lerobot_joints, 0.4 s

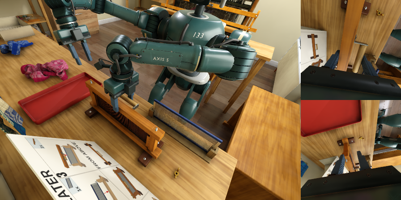R joints 114 54 -99 87 -60 89 -54, 490 -255 223, 1 34 -94, -100 3 0, 38. L joints 107 6 -101 69 109 -87 -31, 512 -12 155, 1 -1 -100, -100 3 -1, 63. Torso joints 265. Base. Camera 752 252 537, -60 -37 -71, -60 79 9
{"right_j1.pos": 114.1, "right_j2.pos": 54.2, "right_j3.pos": -99.4, "right_j4.pos": 87.1, "right_j5.pos": -60.2, "right_j6.pos": 89.4, "right_j7.pos": -54.0, "right_grip.pos": 35, "left_j1.pos": 107.1, "left_j2.pos": 6.1, "left_j3.pos": -101.1, "left_j4.pos": 69.0, "left_j5.pos": 108.9, "left_j6.pos": -87.1, "left_j7.pos": -30.6, "left_grip.pos": 58, "t1.pos": 265.2, "forward.pos": 0.0, "left.pos": 0.0, "turn_left.pos": 0.0}

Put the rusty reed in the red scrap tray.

{"right_j1.pos": 114.1, "right_j2.pos": 54.2, "right_j3.pos": -99.4, "right_j4.pos": 87.1, "right_j5.pos": -60.2, "right_j6.pos": 89.4, "right_j7.pos": -54.0, "right_grip.pos": 35, "left_j1.pos": 108.5, "left_j2.pos": 5.9, "left_j3.pos": -99.7, "left_j4.pos": 67.7, "left_j5.pos": 109.7, "left_j6.pos": -89.4, "left_j7.pos": -31.2, "left_grip.pos": 49, "t1.pos": 265.2, "forward.pos": -0.1, "left.pos": 0.2, "turn_left.pos": 0.0}
